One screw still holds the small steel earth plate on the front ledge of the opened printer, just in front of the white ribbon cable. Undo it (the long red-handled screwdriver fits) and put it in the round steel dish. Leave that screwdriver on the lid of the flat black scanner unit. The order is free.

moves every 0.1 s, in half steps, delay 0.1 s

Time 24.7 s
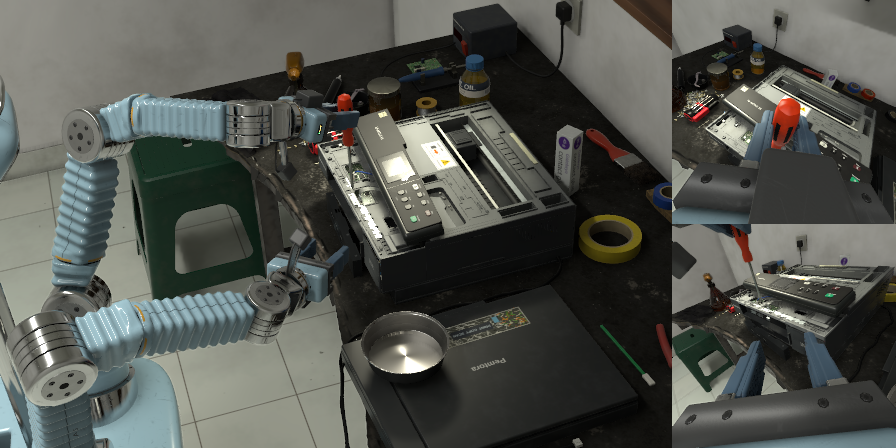C538 R476783596540524588591500458048e387747503 L487753650572539557562500422027e377751645

L500492491498582499500
L501492494499568497500
L500492496499560497500
L497492496499556497500
L497494496499556497500
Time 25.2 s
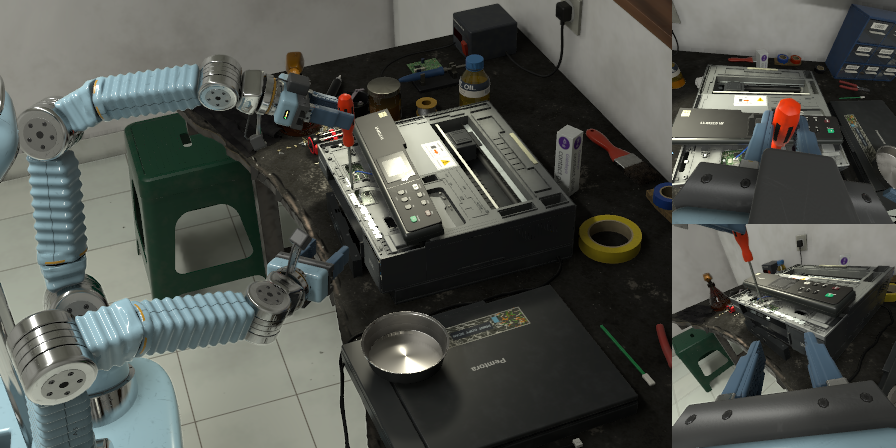C538 R476784596540524588591500458048e387747503 L487753649592540503503500400027e356748648

L497494496501556498500
L498500495500570500500
L495502496500588500500
L493500497499594497500
L493500497498584495500
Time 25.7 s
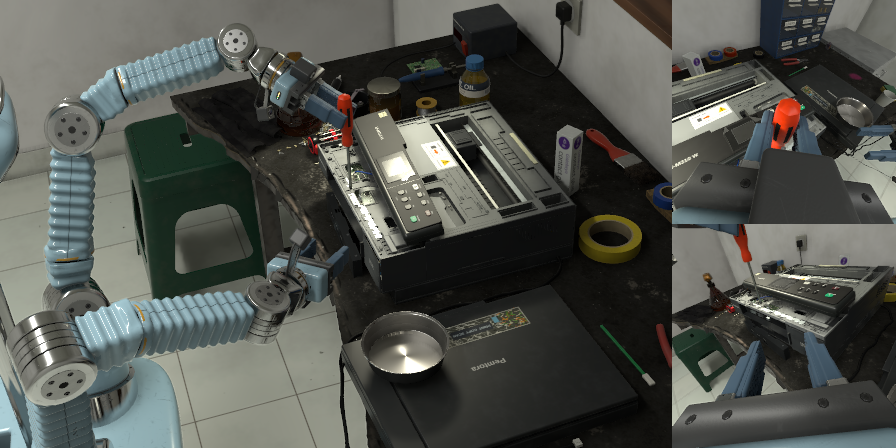C538 R476784596541524588591500458048e387747503 L487753648577540450446500416027e365751653

L494498493499572497500
L495504496500554500500
L495508496500530500500
L497508496
L496504498
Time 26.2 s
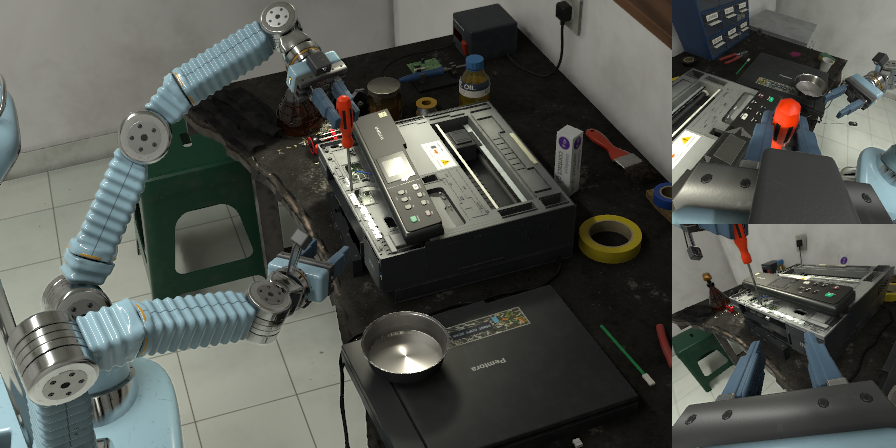C538 R477784596541524588591500458048e387747503 L486754648547538421414501449027e392765663

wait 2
L499496497
hold
L498498499
L497502501
L496504500
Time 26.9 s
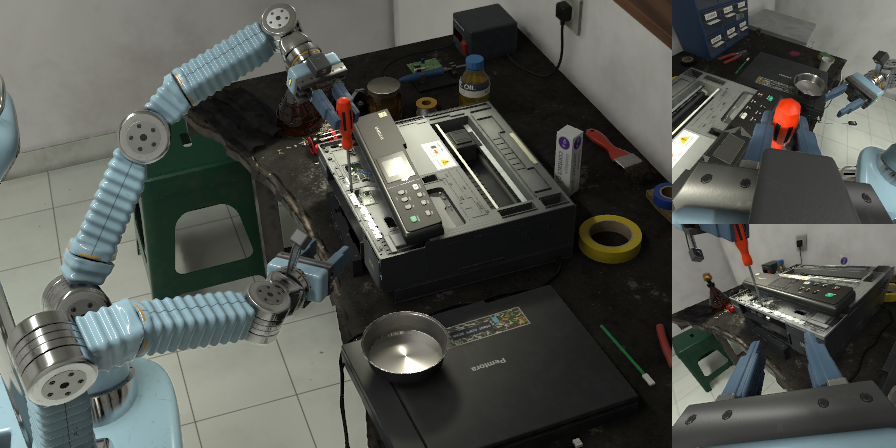C538 R476784596541524588591500458048e387747503 L486755648547538421414500449027e392765663

L496504498
hold
hold
hold
hold
L500506500499488502500
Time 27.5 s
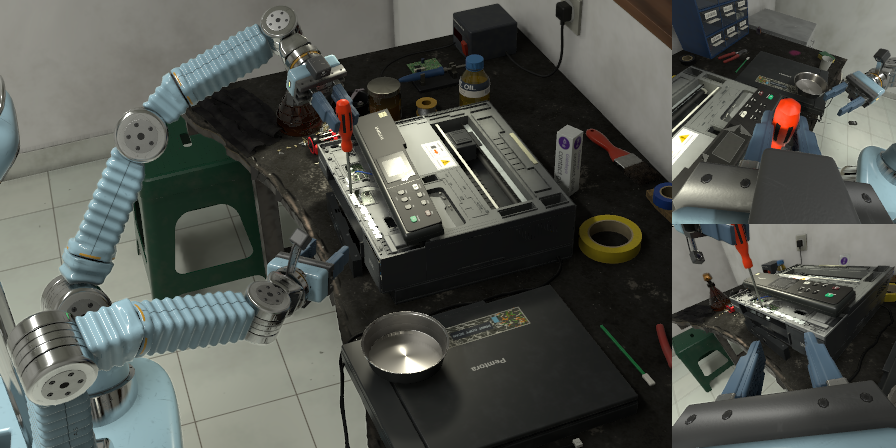C538 R476784596540524588591500458048e387747503 L486756648547538421414500449027e391765663

L500512500499472502500
L503512499501446503500
L504512500502426505500
L506512501502412505500
L503512504502408505500
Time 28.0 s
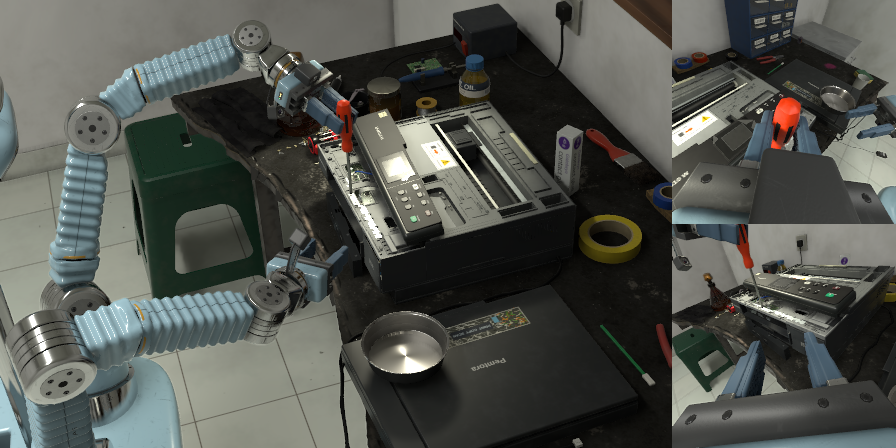C538 R476784596540524588591500458048e387746503 L486756648575537445440501420027e372754657

L500512504499418506500
L500512504499434506500
L500512504497444505500
L499512502497448505500
L499512502497450505500
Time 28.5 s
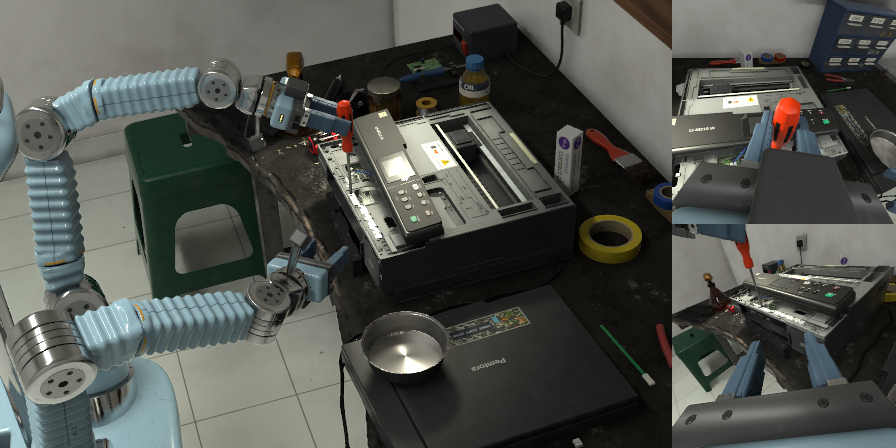C538 R476784596540524588591500458048e387746504 L487756649593537498497501400027e354748648

L499512502497450505500
L498512504496444505500
L498512504496436505500
L499512506496424505500e608518519
L497512505495412502500
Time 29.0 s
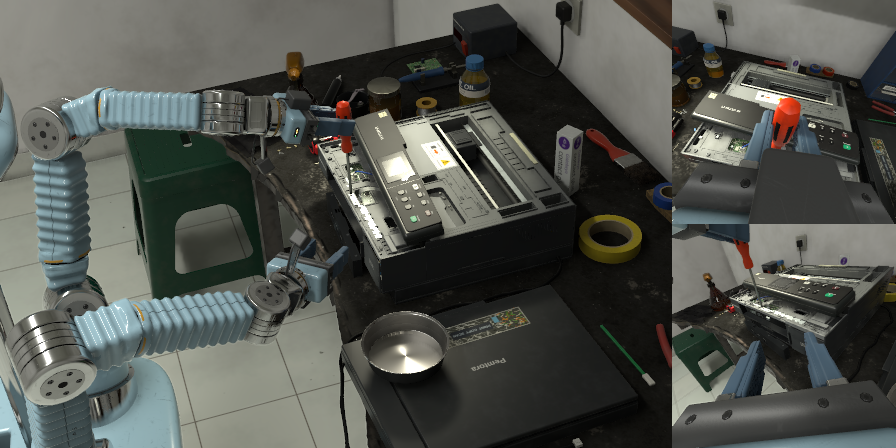C538 R476784596541524588591500458048e387747503 L486756649583537541543502410027e360748647

L497512507494410499500
L496512503496414500500
L499512502497432501500
L499508502497450501500
L500494504497474501500
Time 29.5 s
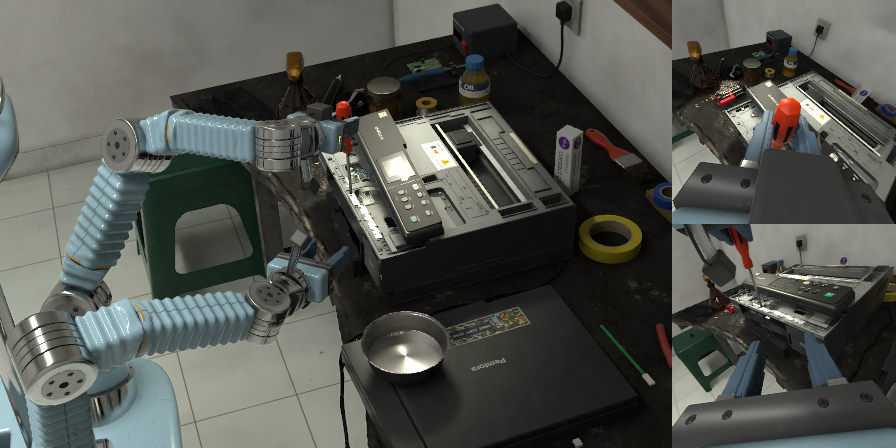C538 R476784596541524588591500458048e387746503 L485756650541537583590501456027e394756642

L500480504497496501500
L500476504498538499500
L500480500499576497500
L499488497498596499500
L501492494497600501500
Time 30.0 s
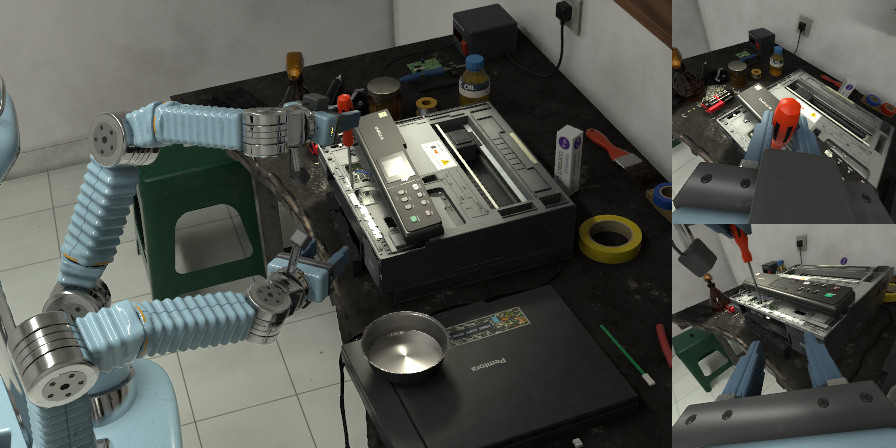C538 R476783596540524588591500458048e387747503 L486753651560538570576500435027e388754645

L503494493499592502500
L501492494498580499500
L501492494498568499500
L500490496499560497500
L499492497499556497500
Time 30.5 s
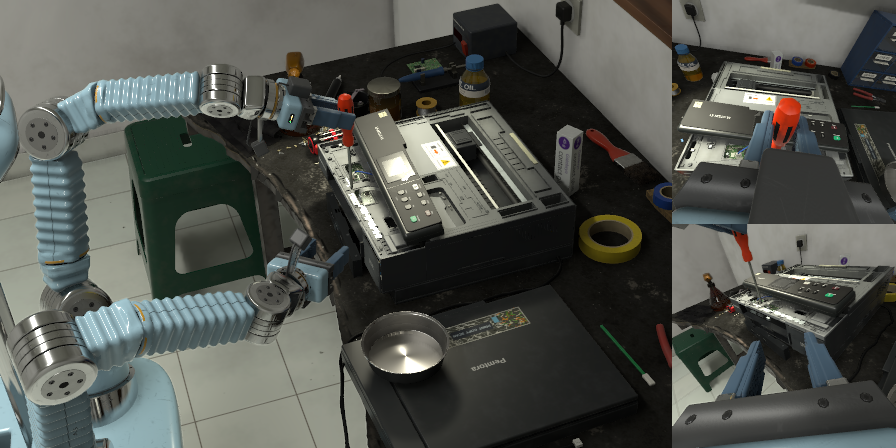C538 R476784596540524588591500458048e387747503 L487753649590540515516500401027e358748647

L497494496499554497500
L497496496501556498500
L496498494501562498500
L496500494500582500500
L492500494499598497500
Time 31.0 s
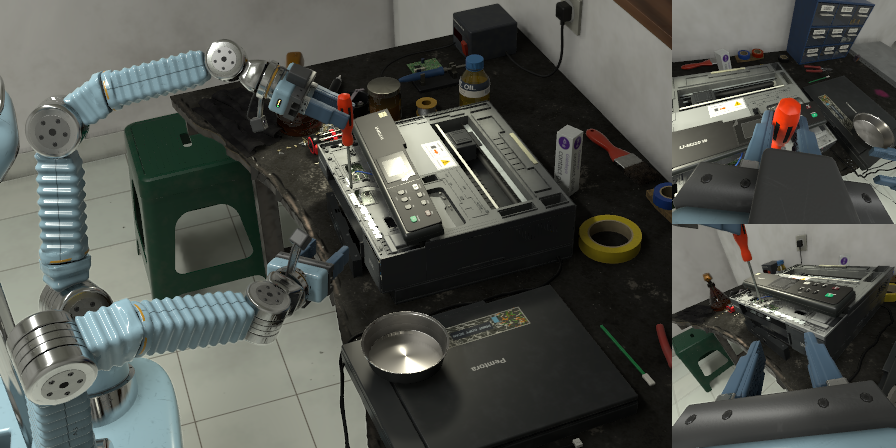C538 R476784596540524588591500458048e387747503 L487753648587540470467500406027e359749650

L493500497499592497500
L493500497499578497500
L494502495498562499500
L495508496500538500500
L497510496499516502500
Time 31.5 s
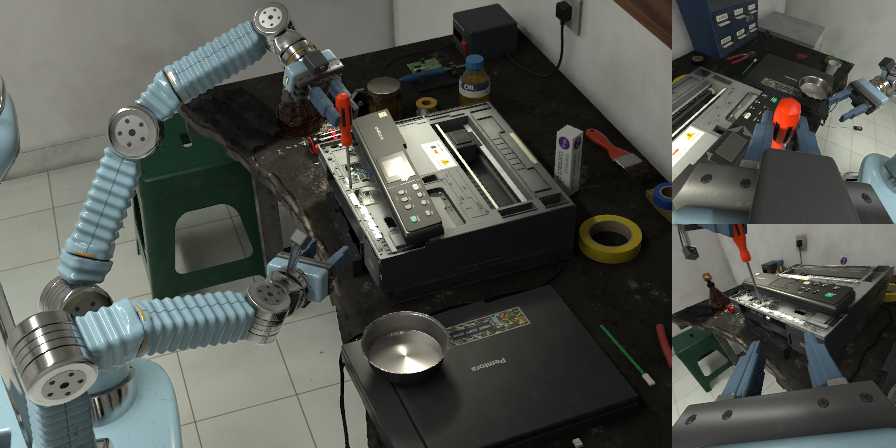C538 R476784596541524588591500458048e387747503 L486754648549538422415500447027e388764665

hold
hold
hold
hold
L500502500
L501504503
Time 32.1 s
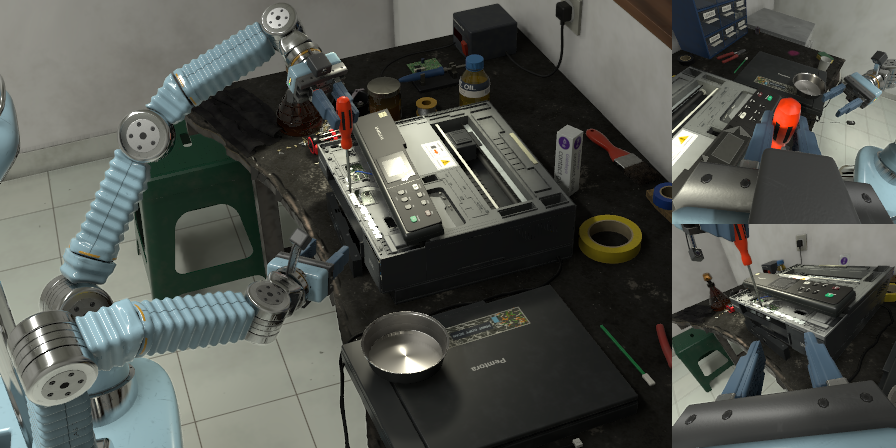C538 R476784596540524588591500458048e387747503 L486755648546538420414499450027e393767665

L499506502
L498504499
hold
L498500499
hold
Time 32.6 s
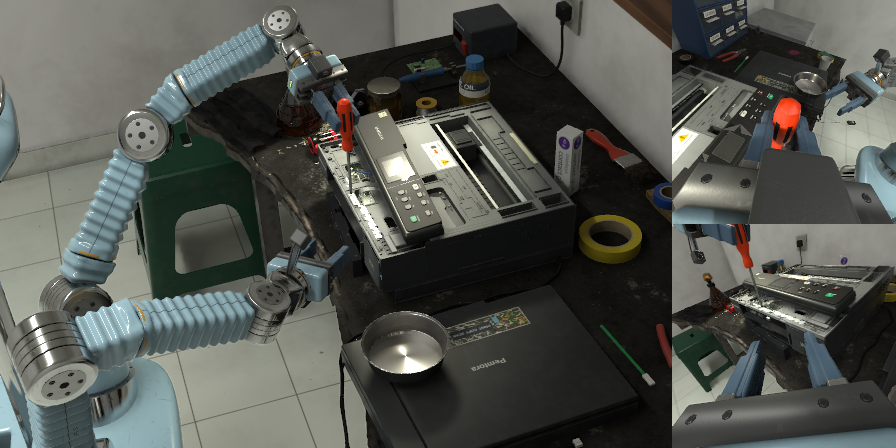C538 R476784596540524588591500458048e387747503 L486756648547538420414499449027e392767666

hold
L498506499503490499500
L498512499503476499500
L500512500502454501500
L503512499503434504500
L504512500502418505500
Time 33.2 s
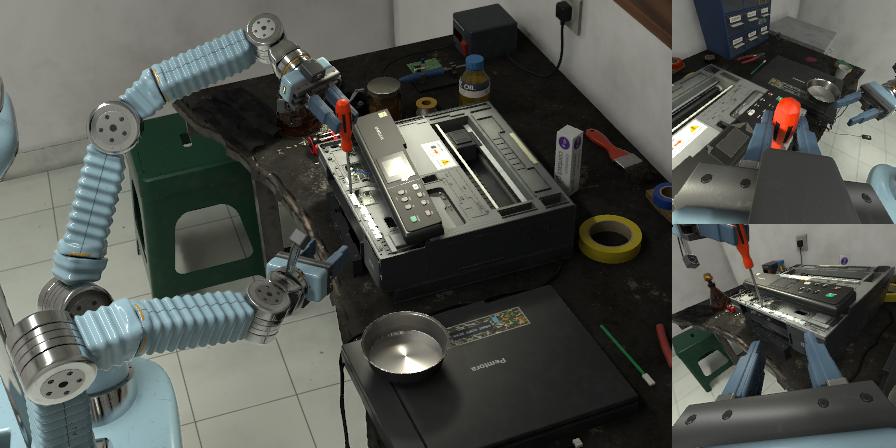C538 R476783596540524588591500458048e387746503 L486756648563536432426501432027e380760664

L504512502501412507500
L502512505501418507500
L500512504499430506500
L498512504500442504500
L498512504497448505500
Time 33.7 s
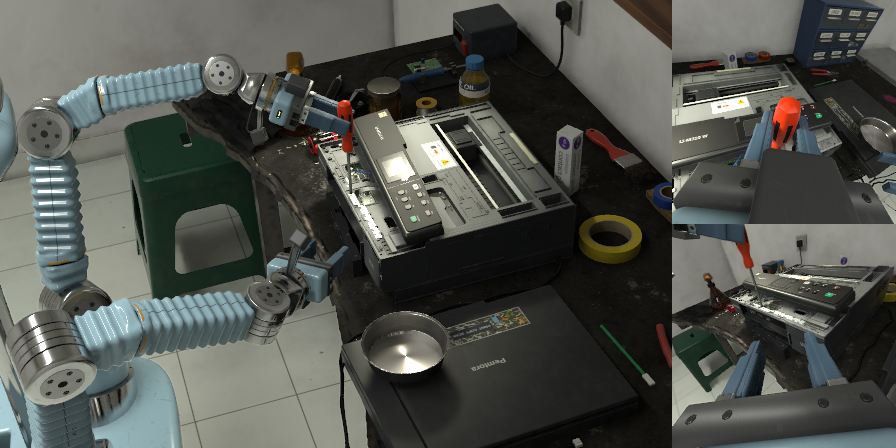C538 R476784596540524588591500458048e387746504 L487756649592537485484501401027e356749648

L498512504497452505500
L498512504497454505500
L498512504497454505500
L498512504495452506500
L497512505495444506500e568518543
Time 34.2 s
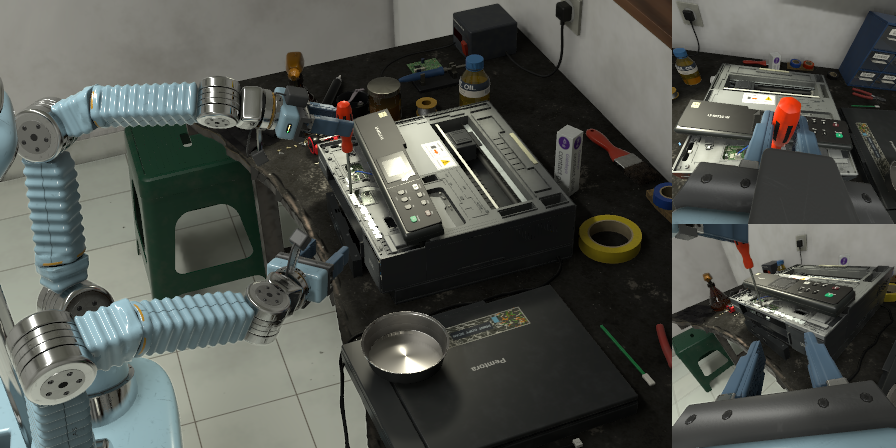C538 R476784596541524588591500458048e387747503 L487756649590537522523502403027e355748645

L497512505496436505500
L498512510493428501500
L497512505496422500500
L498512504496420500500
L499512502497426501500
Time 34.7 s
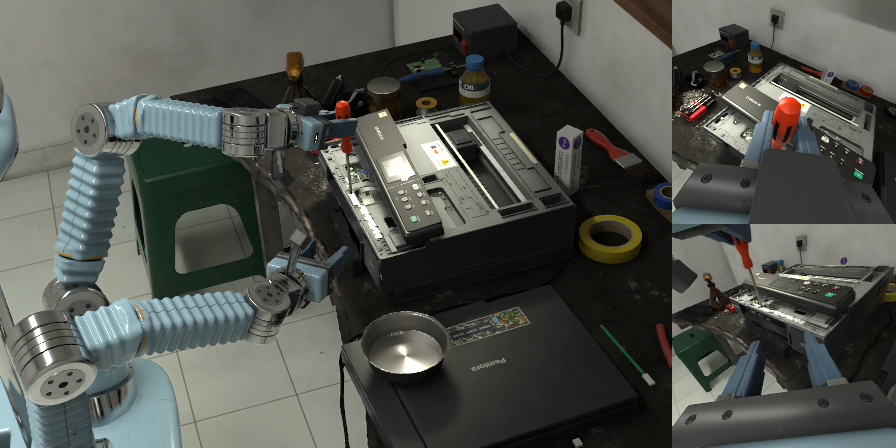C538 R476784596541524588591500458048e387746503 L486756650564537567572501431027e379754653

L499512502497440501500
L498508504497458501500e565520446
L500494504497476501500e529506456
L502480505497496501500
L503476504498536499500
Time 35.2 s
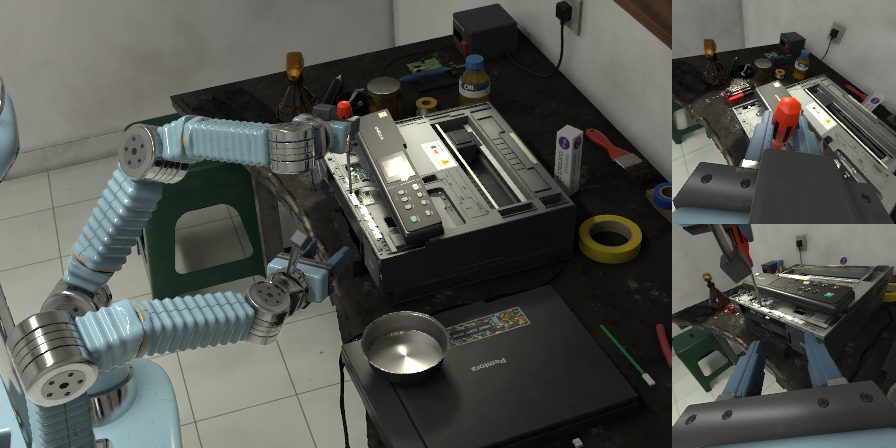C538 R477784596541524588591500458048e387747503 L486756650534538586593501463027e401760640

L498480499499574497500
L496488498498596499500
L501492494497600501500
L503492493499592502500
L502492492500580500500
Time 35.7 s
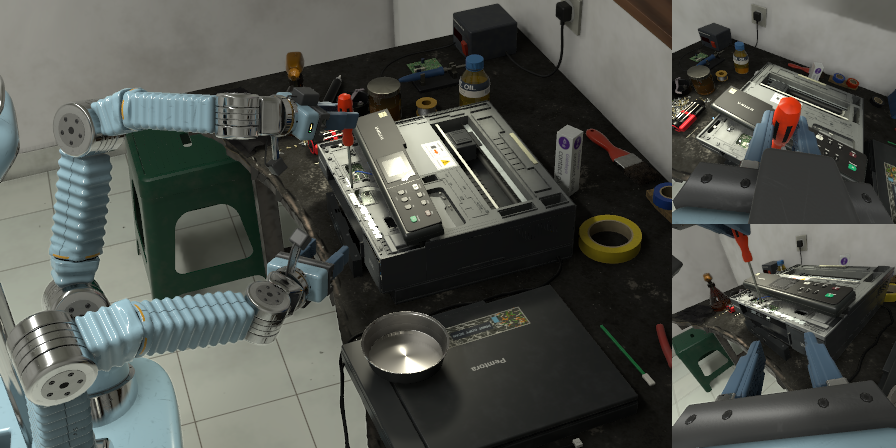C538 R476783596540524588591500458048e387747503 L487754650579539547551500414027e372751651

L501490494498568499500
L500490496499558497500
L499492497499554497500
L496494498501554498500
L496494498501556498500
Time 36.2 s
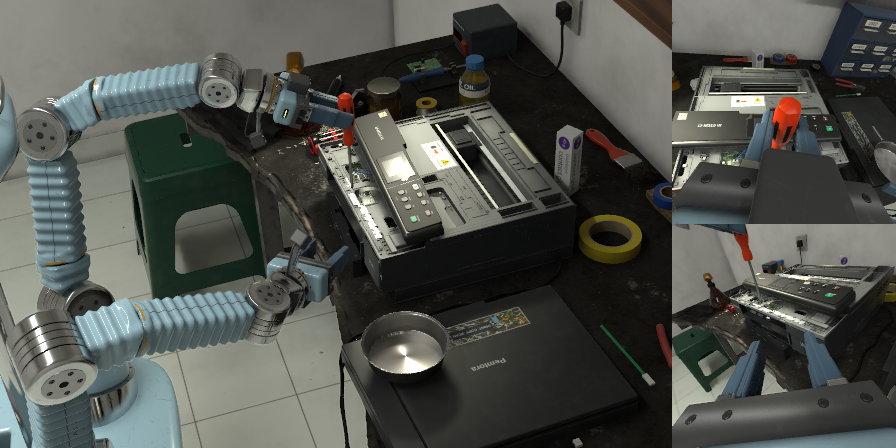C538 R476784596540524588591500458048e387746503 L488753649592540499499500400027e356748647

L496498494500562500500
L496502494498582499500
L494502495498600499500
L493500497499596497500
L493500497499578497500
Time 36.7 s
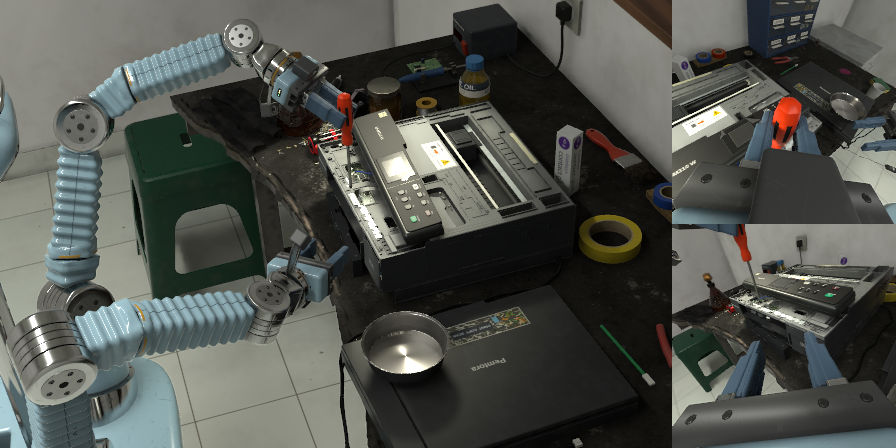C538 R476784596541524588591500458048e387746503 L487753649572540443438500422027e368753658

L494500495499562497500
L495506496500540500500
L497510496
L497506496
hold
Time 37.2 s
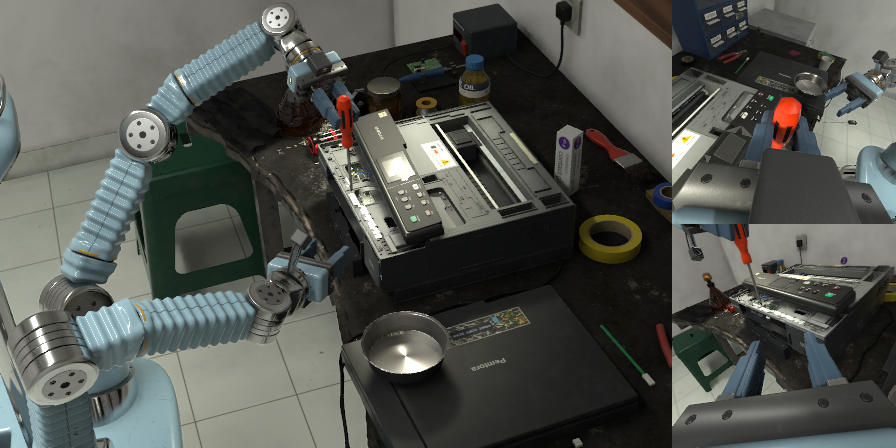C538 R476784596541524588591500458048e387747503 L486755648547539420414500449027e393768667

hold
hold
hold
L495498496
L495502496
L495504496
